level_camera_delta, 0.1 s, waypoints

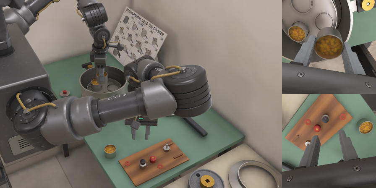R 25 791 754, 0 100 0, -100 0 1, 35. L -147 773 1103, 0 100 0, 3 0 -100, 49. Base. Camera 988, 2 62 78, 100 -3 0

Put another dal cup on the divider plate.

R500500500 L500537515500501500495 B500500500
